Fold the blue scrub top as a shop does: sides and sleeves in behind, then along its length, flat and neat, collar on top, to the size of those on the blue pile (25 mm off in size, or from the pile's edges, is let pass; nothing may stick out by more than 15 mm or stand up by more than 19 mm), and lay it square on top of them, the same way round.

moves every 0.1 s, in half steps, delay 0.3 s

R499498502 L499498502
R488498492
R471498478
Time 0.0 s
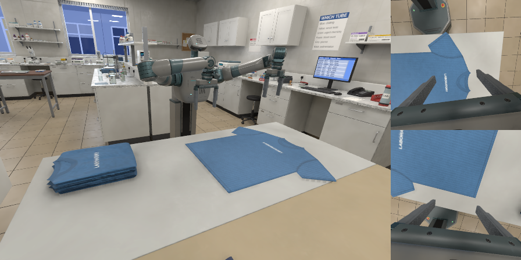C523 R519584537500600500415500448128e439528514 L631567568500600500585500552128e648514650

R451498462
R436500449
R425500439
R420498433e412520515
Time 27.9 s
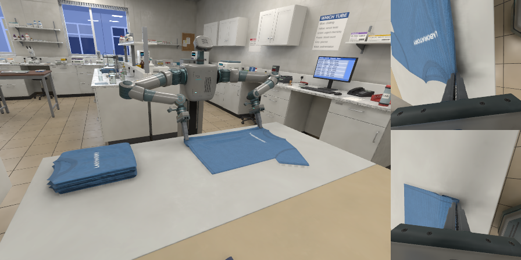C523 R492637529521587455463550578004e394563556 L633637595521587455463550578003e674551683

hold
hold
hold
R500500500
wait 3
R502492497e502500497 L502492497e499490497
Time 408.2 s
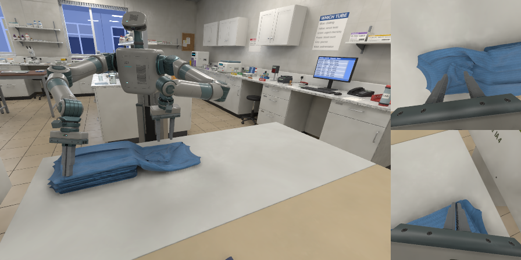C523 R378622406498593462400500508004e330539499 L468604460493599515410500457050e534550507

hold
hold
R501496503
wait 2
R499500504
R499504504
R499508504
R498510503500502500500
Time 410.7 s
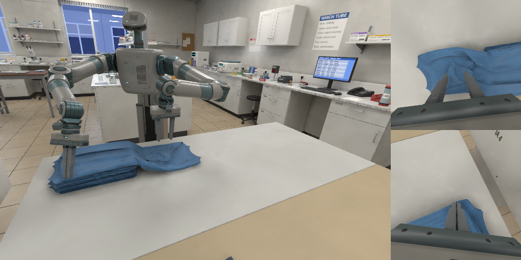C523 R378624406497593463400500508002e331540499 L468604460493599515410500457050e534550507

R478498500
R480500501
R483500500
R487500501
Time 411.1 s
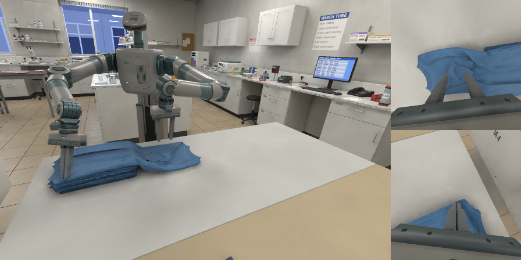C523 R375624406497593463400500508002e329540499 L468603460493599515410500457050e534550507

hold
hold
hold
R496498502
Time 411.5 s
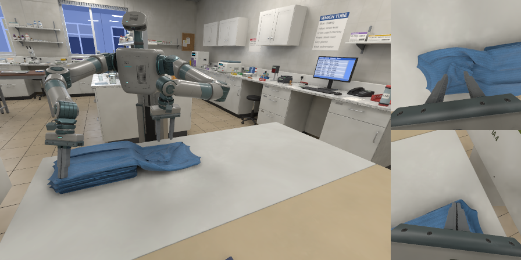C523 R373624406497593463400500508002e327540500 L468603460493599515410500457050e534550507

hold
R493500500
R490500500
R488500499
R487500498
R488500497
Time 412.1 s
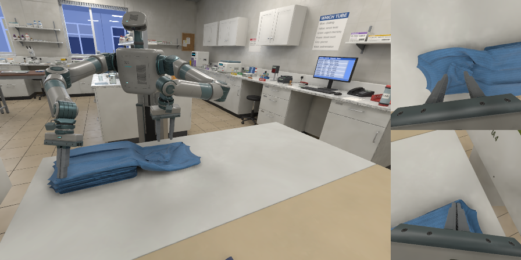C523 R372624406497593463400500508002e327540500 L468604460493599515410500457050e534550507

R488500497
hold
hold
hold
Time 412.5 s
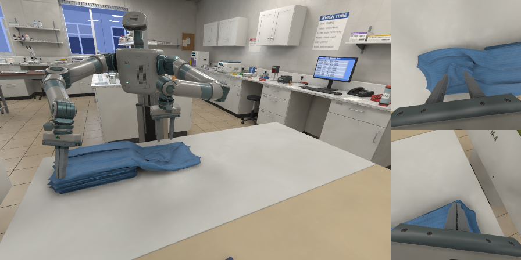C523 R371624405497593463400501508002e327540500 L468603460493599515410500457050e534550507

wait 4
R496494502499500502540
R496488502499500502540
R498482503500500500534
R499478504500500500500
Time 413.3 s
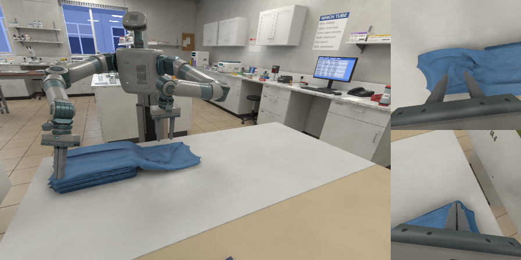C523 R370624405497593463400501508003e327540500 L468604460493599515410500457050e534550507

R500474507
R499472509
R499470509
R500468510 L498498503
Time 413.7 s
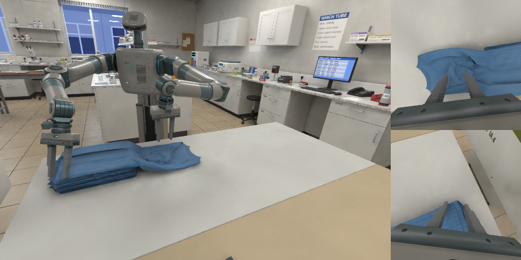C523 R370622405497593463400500508050e326538500 L467604460493599515410500457050e534550507

R501466513500498500500
R504464519502494501500 L497498505
R509460533504490501500 L495498504
R517454546506488502500 L495500504
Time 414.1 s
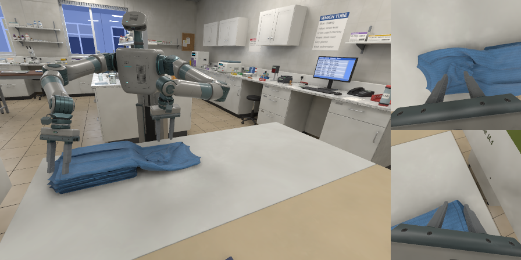C523 R370617406497593463400500508050e324535500 L467604460493599515410500457050e534550507

R529452564507486500500 L493502503
R540450580507484500500 L492504502
R550448594508482498500 L489504502
R557452604510482500500 L487504501
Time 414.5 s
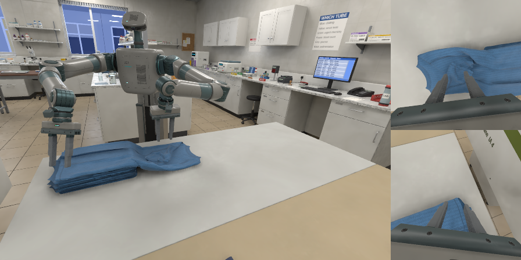C523 R372611411498593464400499503050e320530500 L467604460493599515410500457050e534550507

R562458605510482500500 L487504501
R566468603510482500500 L489506502
R567478594509484501500 L489506502
R567488587507484500500 L489506502
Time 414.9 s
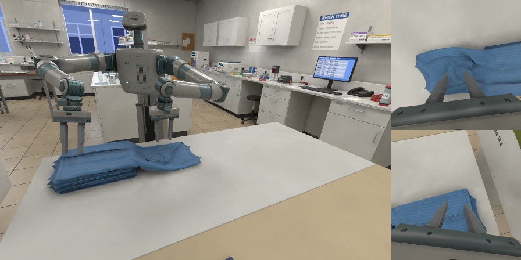C523 R381603425501595468400499493050e315524501 L466605460493599515410500457050e533551506

R566496581506486502500 L489504502
R564498577506488502500 L491506503
R565500575504488501500 L489506505
R566500574504488501500 L489506505
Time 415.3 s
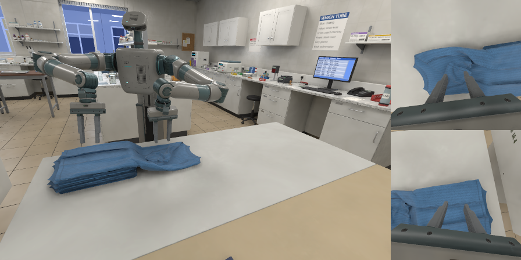C523 R392600440504596472401499484050e317521501 L464606460493599515410500457050e532552505

R566502574504488501500 L488506504
R565504571504490501500 L489506502
R565506571504490501500 L489506502
R565508568504490501500 L491506503
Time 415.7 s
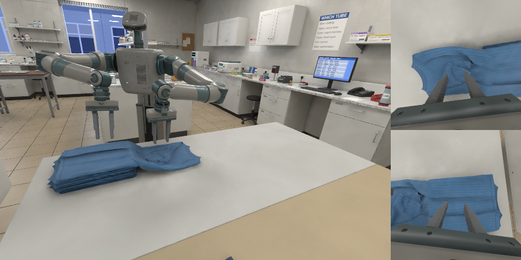C523 R403600452505597475403499477050e322521500 L463607461493599515410500457050e531552505

R563508567504490501500 L489506505
R563510564504490501500 L489506505
R562514562504490501500 L489506505
R562516559504490501500 L491506503
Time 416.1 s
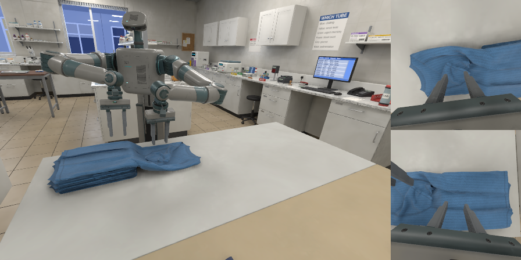C523 R414601462506597477404499472050e329521498 L461609461493599515410500457050e530553505

R559518555504490501500 L491508503
R559520552503490499500 L491508503
R556520550503492499500 L491506506
R553522546502492501500 L492506504
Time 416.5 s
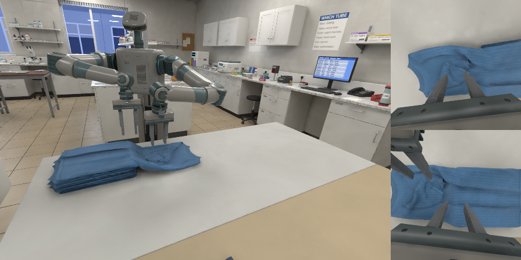C523 R424604472506598480406499467050e338523497 L460610461493599515410500457050e529554504

R551520542502492501500 L492504504
R549522538502492501500 L492504504
R544522535503494499500 L492504504
R541522533503494499500 L492504504
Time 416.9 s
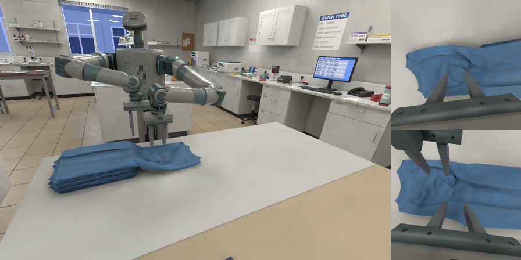C523 R432607479507598482407499463050e345525497 L459612461493599515410500457050e529555504

R534520528 L493504503
R532518524500496500500 L493502503
R520512516
R510506510500498500500
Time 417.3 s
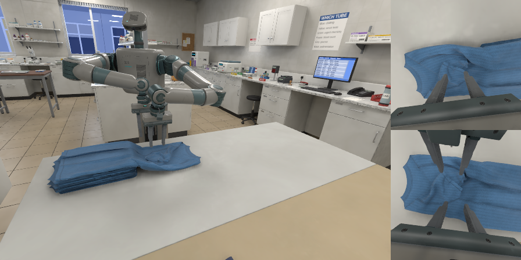C523 R441611485507598484409499459050e354529497 L458613462493599515410500457050e528556504

hold
R498498503
hold
hold
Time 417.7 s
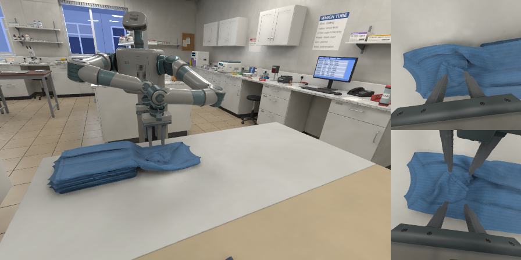C523 R445614487507598484410499457050e357530498 L457613462493599515410500457050e528556504

R502506504501500498503 L501508506
R507518504503500499500 L504518508
R512532508 L508534513498498499500
R513542509503500502500 L510542514
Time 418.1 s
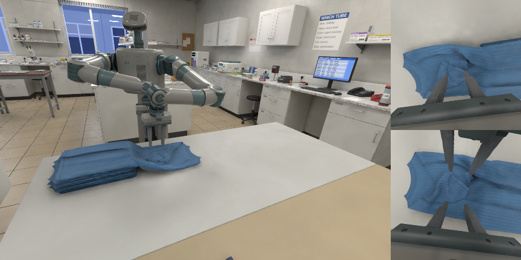C523 R445614487507598484410500457053e357530498 L457613462493599515410500457050e528556504

R515550510503500502500 L509552516496500499500
R515556510506500502500 L510556514494500498500
R510560510506500502500 L510562514494500498500
R509562508 L508562513495500497500
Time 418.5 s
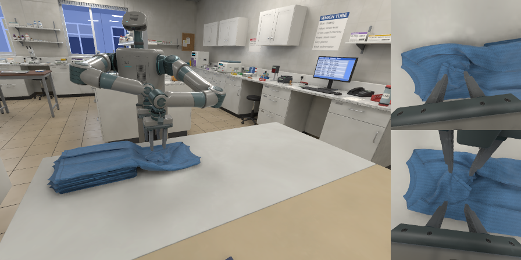C523 R447620488506599486410500457053e360534498 L459620463493599514410500457050e530558506

R507560507503500502500 L505562511497500498500
R507558507 L504556508497500498500
R505548503502500501500 L504550505
R502540504 L504538505496500499500
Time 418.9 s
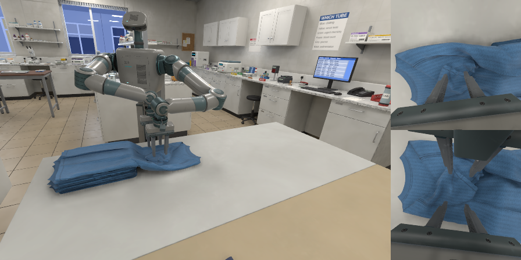C523 R449630489505599489410500457053e363541500 L460630465495599512410500457050e531562509

R501524503 L501526503
L499512504
R498504503500500500500
R499500502
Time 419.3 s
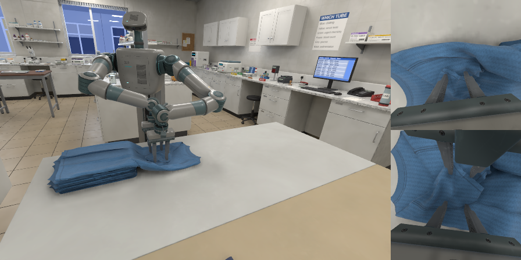C523 R450638489505599490410500457053e365546501 L461638466495599510410500457050e531565511

R499498502500500500497
hold
L499498502
hold
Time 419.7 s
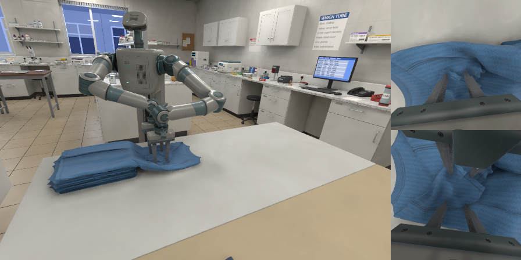C523 R450638489505599490410500457050e365546501 L461638466495599510410500457050e531565511

hold
R499500502 L499500502
R499502502500500500503 L499502502
R499504502 L498504503
R499506502500500500497
R499506502
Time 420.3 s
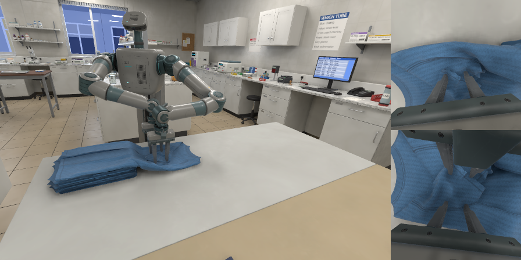C523 R450639489505599490410500457053e365546501 L461638466495599510410500457050e531566511

R499506502 L498504503
hold
R499504502
hold
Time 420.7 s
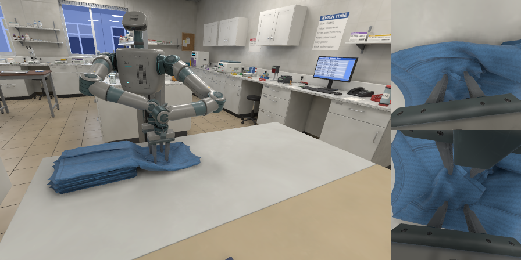C523 R450639489504599490410500457050e366547501 L461639466495599509410500457050e531566511

hold
R499504502
L498504503
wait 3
L498506503502500501500
R499506502 L498506503502500497500
L498506503503500495500
L498506503504500493500
L498504503503500495500
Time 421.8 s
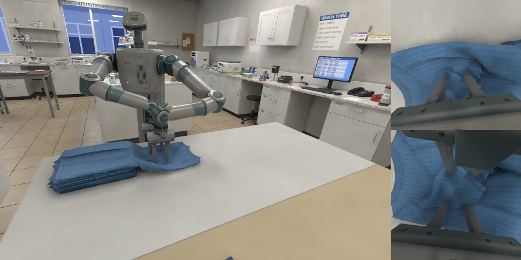C523 R450639489504599490410500457050e366547501 L461639466496599510410501457050e531566511

L498506503
hold
hold
hold
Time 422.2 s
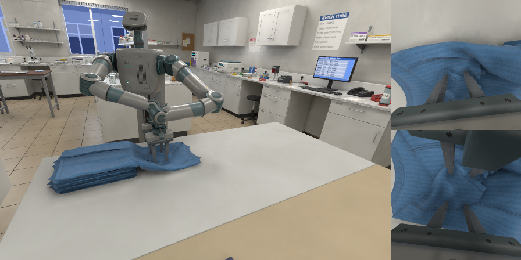C523 R450639489504599491410500457050e366547501 L461639466500599511410505457050e529566509

R497506501501500498493 L498506503503500499493
R491506499 L492506502
R488506497500500500493 L488506499502500497493
R483506493 L485506497
R483506493500500500493 L483508496502500497493
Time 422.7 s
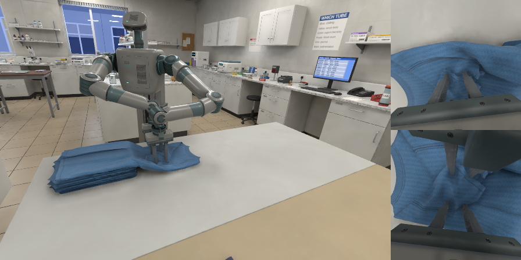C523 R450639489505599491410500457044e365547501 L461639466500599512410505457043e528566509

R480506494 L482508495502500497500
R482506495500500500493 L482508495502500497493
R483506493 L483508496
R485506494500500500493 L487508498501500498493
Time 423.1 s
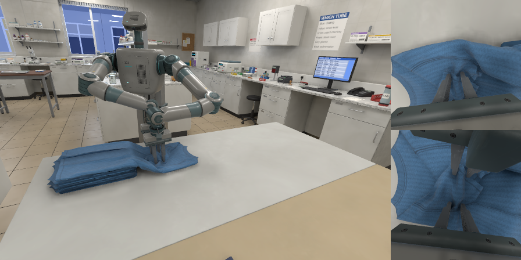C523 R448639488505599491410500457029e364547501 L459639465502599513410507457029e525567506

R486506495 L488508499
R489508498500500500494 L493508500501500498493
L494506501
R496506499500500500496 L496506502500500500496
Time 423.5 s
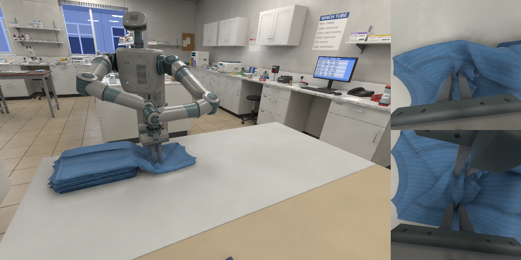C523 R446639488505599491410501457016e362547501 L457639464504599514410509457016e523567505

L496508502
R496508499500500500497
hold
L496506502502500501497
